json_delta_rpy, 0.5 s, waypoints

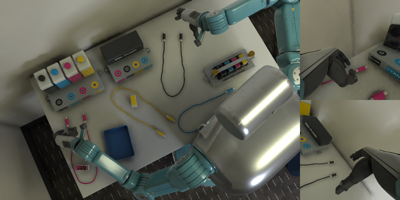R 500 -145 192, 0 0 -100, 100 0 0, 96, tips 15 -12 123, 21 106 124, 4 106 125. L 539 515 26, 50 -28 -82, -47 -88 1, 8, tips 18 -30 106, 18 -63 107, 6 -44 74. Base. Camera 198 320 1407, 14 -12 -98, -66 -75 0

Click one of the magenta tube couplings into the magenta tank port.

{"left": {"position": {"x": 10.8, "y": -5.7, "z": -3.6}, "grip": 0.11, "thumb": {"thumb_x": 0.0, "thumb_y": 1.9, "thumb_z": 0.7}, "index": {"index_x": -0.2, "index_y": -1.9, "index_z": 0.6}, "middle": {"middle_x": 0.0, "middle_y": -0.1, "middle_z": 0.3}}, "base": {"forward": -0.1, "left": 0.0, "turn_left": 0.0}}
